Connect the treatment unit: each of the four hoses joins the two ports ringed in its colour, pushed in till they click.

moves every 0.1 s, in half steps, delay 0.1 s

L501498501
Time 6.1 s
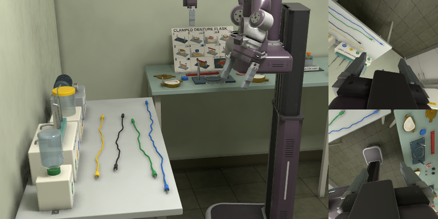C522 R535604816500600501505499600094e589510794 L561623619461591485557511419094e588516671

B502502501
R501500501 B506509503
L497500500 B512518506
B518527509
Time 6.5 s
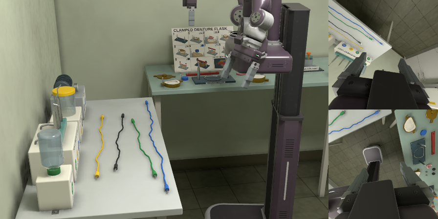C522 R533604814499600500504500600094e586510790 L560622617461591484558511419094e586516668

B524535512
B529542515
B533548517
B536553519
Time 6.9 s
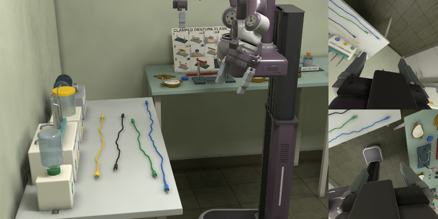C522 R517604793500600501500499600094e571510773 L552623598462591483561511422094e577516651

B538557520
B539558521
B539558521
B538557520
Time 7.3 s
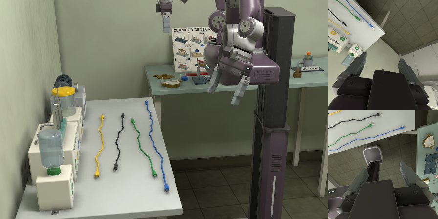C522 R496604764500600501494499600094e552510747 L544623571463591481566511426094e565516626

B536554519
B534550518
B530544516
B525537513
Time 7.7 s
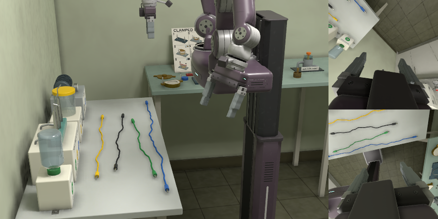C522 R480604737500600501489499599094e537510724 L537623547464591479570511429094e556516604

B520530510
B514521507
B508511504
hold
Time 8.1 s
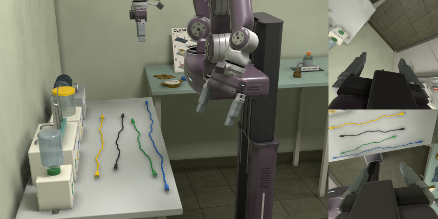C522 R473604725500600501487499599094e531510714 L535623536464591478571511431094e552516594

hold
hold
R500498500
hold
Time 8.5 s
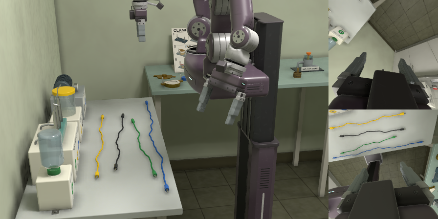C522 R474604726500600500487499599094e531510714 L536623538464591478571511431094e552516593

hold
hold
hold
hold
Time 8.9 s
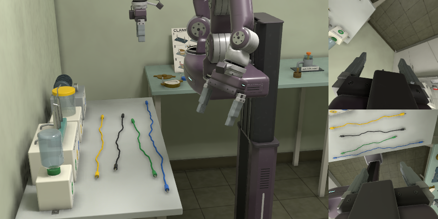C522 R473604725500600501486499599094e531510714 L535623537464591478571511431094e552516593

R500502503 L500500503
R500512500e500514500 L500512500e500514500
R500528500e500530500 L500528500e500530500
R500542500e500542500 L500542500e500542500
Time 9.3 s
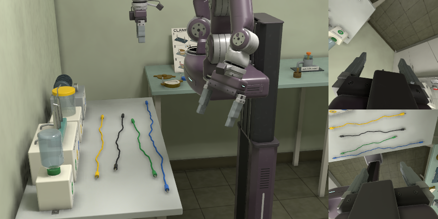C522 R473607726500600501486499599094e530513714 L535626537464591478571511431094e552519593

R500552503e496544501 L500552503e500548494
R501552501e496546501 L500552503e500548494
R501548501e499544501 L500546503e500544497
R499542501e500542500 L500540500e500542500
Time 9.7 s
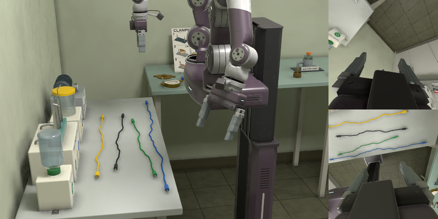C522 R473618726500600501486499599094e530522714 L535637537464591478571511431094e552529592

R499540501e500542500 L500540500e500542500
R499540501e501542499 L501540501e500542500
R501540501e501542499 L500540503e500542500
R501540501e503542500 L500538503e500542503
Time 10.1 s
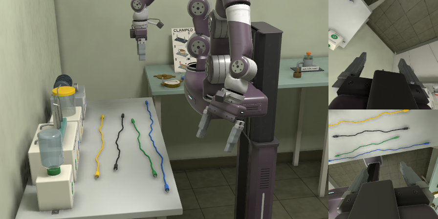C522 R473627726500600501486499599094e530531714 L535645537464591478571511431094e552538592

R501530501e507542499 L500530500e498538510
R499514501e507528499 L500514500e500524508
hold
hold
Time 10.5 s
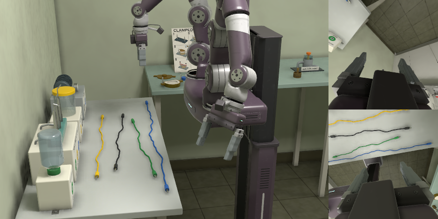C522 R473630726499600501487499599094e531537713 L535649537464591478571511431094e552543593

R501502501
hold
R500500500500500500497 L500500500500500500497
R489502497496502504500 L491500487494504497500
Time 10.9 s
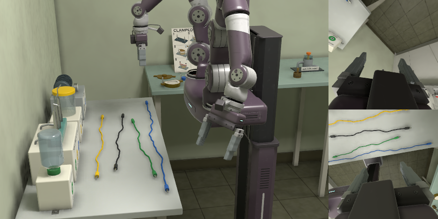C522 R473631726500600501487499599093e531537713 L535649537464591478571511431092e552543593

R473506492493506510493 L479502468487512495493
R454510485488512519500 L460504445478520491500
R436512481483518526492 L441506427471526486492
R419510483480524532500 L421508420465532483500
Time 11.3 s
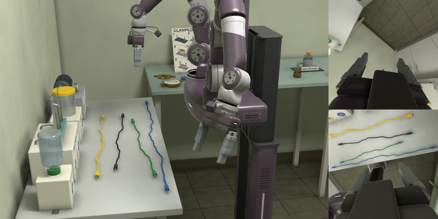C522 R465632722488599493494507600078e527537714 L528650526467590470562497422077e549545588

R406510489480528537491 L404508420461536479491
R398510502483534540500 L389508431460540474500
R397510516487538539491 L382506449461540473491
R400510530490540536500 L376508475464540470500
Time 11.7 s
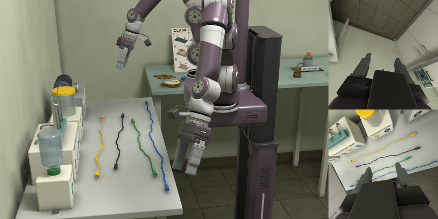C522 R444635721460591487513520597060e519539717 L506653512473586456535466413059e537552581

R406512543493542534492 L373510498466540469492
R416516553497544530500 L375510523470540468500
R427520562500546524493 L379512543473540468493
R438524566504544519500 L389518562479538468500
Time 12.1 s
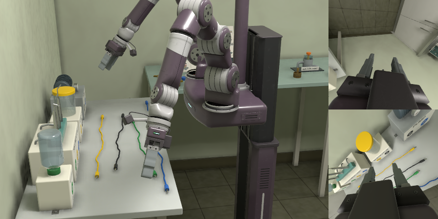C522 R426639731441580499537528589045e509545720 L480656515479581445500444417044e519555580

R449528566504542516494 L397520577481538468494
R459534565505540512500 L407522588484536468500
R468538562505540509494 L417526596488536470494
R474542560507538505500 L425530602491534470500
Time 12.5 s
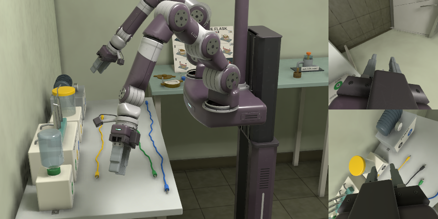C522 R416646744437575519558530576033e503557721 L460662532483579441466439428032e503559588

R478546556506536500500e462554506 L434532605491534470500
R484550550506536497500 L441536609493532471500
R491554546506534497500 L446538613494532470500
R497558544506532495500 L453540614496532469500
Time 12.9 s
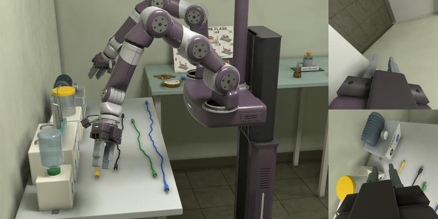C522 R412657755445575537576527560033e494567722 L446669555487579440437447443032e491566601

R501562540505532493497 L460542613497530470497
R503564535506532492500 L464546615497530470500
R506568530505530490500 L469548613497528470500
R510572523503528489500 L474552616498528469500
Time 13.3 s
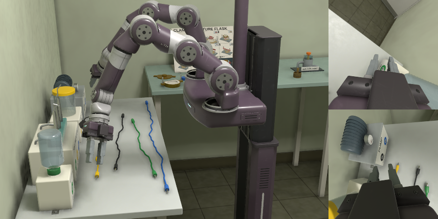C522 R412671762460577550589520542030e483578724 L438679579493580440416462460029e481576616

R512574519503528486500 L479554615500528470500
R516576515502528485500 L483556614500526470500
R519580509502526485500 L487558613500526467500
R518570505501522486500 L492554600500522470500
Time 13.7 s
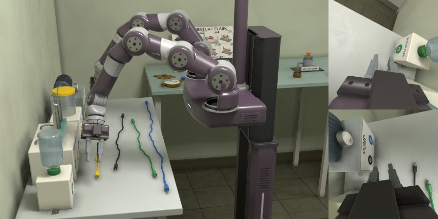C522 R414688766479580557597509523030e473591724 L434691603500580440404483478029e476590632

R517560501502520487500 L497546585501518475500
R514544498502516490500 L499534561502514482500
R513532493500510492500 L501524540502510487500
R509518495e496528498 L502514523502504493500e500520508
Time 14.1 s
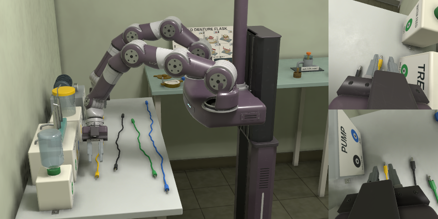C522 R417699766492580559599501512030e468601724 L433699618506579439401498488029e475601641

R506508497500502497500 L501508513500502497500
R504502499500502500500 L501502504
L503500500500500500500
L501498499
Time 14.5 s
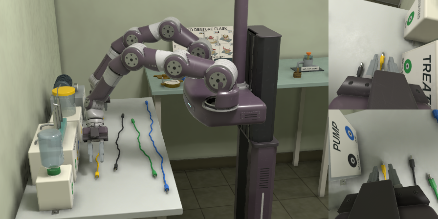C522 R417700766494581559599500510030e468603724 L433700620507579439401500489029e474603642

hold
hold
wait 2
R503494497 L504496496
hold
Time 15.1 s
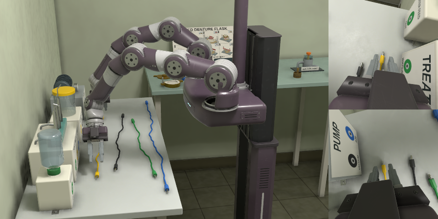C522 R417700766494581559599500510030e468603724 L433700620507579439401500489029e474603642

hold
R504498499
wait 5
R501508499 L501512499
R499522499 L500526497
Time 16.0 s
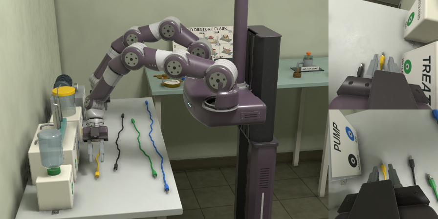C522 R418700766494581559599500510030e468603724 L433700620507579439401500489029e474603642

R497534500500498500500 L500540497500502500500
R497538500 L500544497
R501536499 L501540499
R503528497 L503528500
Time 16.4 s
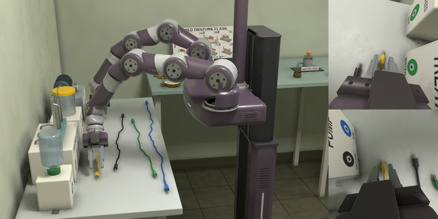C522 R417708766494581559599500511030e466610724 L432708619506579439401500490029e473611642

R501516499 L504518499
R501508499 L503510497
R501502499
L501500499
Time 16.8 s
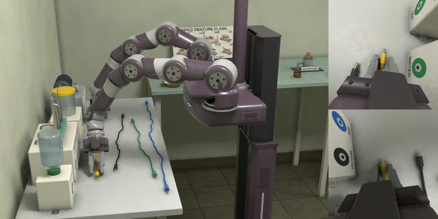C522 R417711766494581559599500511030e466613724 L433712619506579439401500490029e473614642

hold
R503496497500500500471 L503498500501500499471
hold
hold
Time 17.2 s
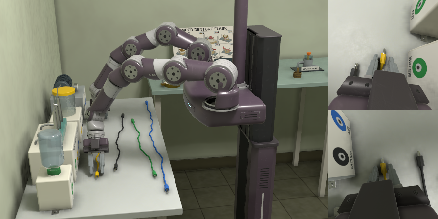C522 R417711766494581559599500511015e466613724 L433712620507579440401501490015e473614642

hold
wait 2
R501478499 L503480497
R503458497 L501458499
R505432493500498500500 L503432500501502501500
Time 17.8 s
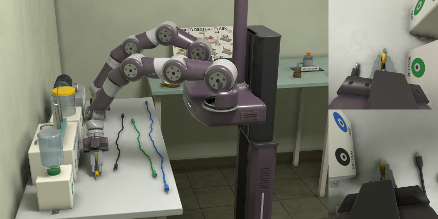C522 R417708766493581559599500511014e467609724 L432708620507580440401501490014e473610642

R506414486500494500500 L506416503500506500500
R506398480500488500500 L504400507500512500500
R508392473501482499500 L505392512500518500500
R513390464501474499500 L506390516500524500500
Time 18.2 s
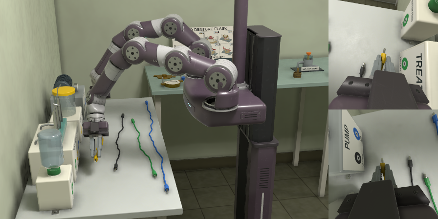C522 R418688762488580558598500520014e472591722 L433689621501580440400500499014e477591642

R515394454499470499500 L508396517499528499500
R515402445499466499500 L508402523499532499500
R515410437499464499500e561424471 L507410529500536500500
R515428431501462499500 L509428530500538500500
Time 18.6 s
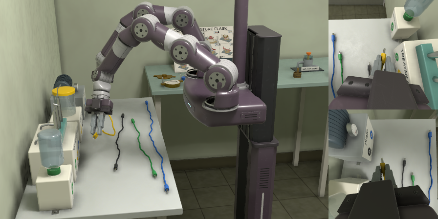C522 R420668751474581553590500543014e483572716 L434669626487580441402500522014e487573643

R514442427500462500500 L509444530500538500500
R513462425499460499500 L506462530500538500500
R513476425499460499500 L503476530500538500500
R511492430500460500500 L502490528500538500500
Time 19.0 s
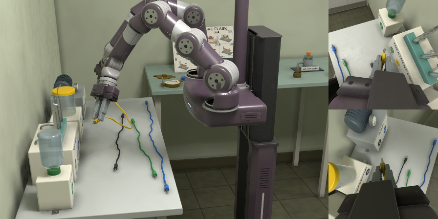C522 R423659736461580545575500566014e494563711 L435660633471579447412500548014e495564644

R510502431500460500500 L500502527501538499500
R508516432499458499500 L500514527501540499500
R505524435499460499500 L500524524500540500500
R502536441497460500500 L498534521501538501500
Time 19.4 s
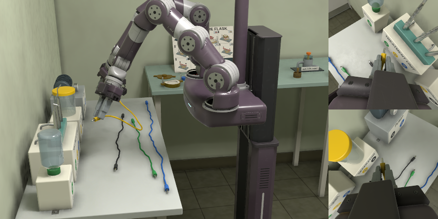C522 R425662723450580532553499585014e498563708 L434663639458579456429501570014e498562645

R499544443499460501500 L494544520501538501500
R498552448499458501500 L492552518500538500500
R493558452499458501500 L491558517501540499500
R490566457497460500500 L490564512503540500500
